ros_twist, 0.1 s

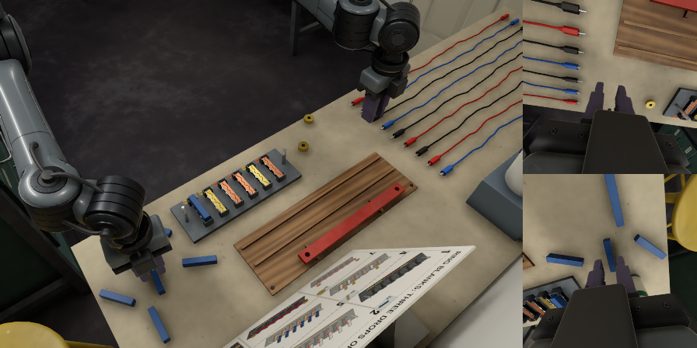R 402 -218 52, 0 0 -100, -1 -100 0, 22. L 309 340 105, 0 0 -100, 15 -99 0, 22. Base. Camera 747 -177 710, -53 28 -80, 47 88 0

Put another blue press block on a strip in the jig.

right_twist: {linear: {x: 0.002, y: -0.003, z: -0.036}, angular: {x: 0.00, y: 0.01, z: 0.04}}
right_gripper: {position: 0.022}
left_twist: {linear: {x: 0.000, y: 0.000, z: 0.000}, angular: {x: 0.00, y: 0.00, z: 0.00}}
left_gripper: {position: 0.022}
cmd_vel: {linear: {x: 0.000, y: 0.000}, angular: {z: 0.00}}
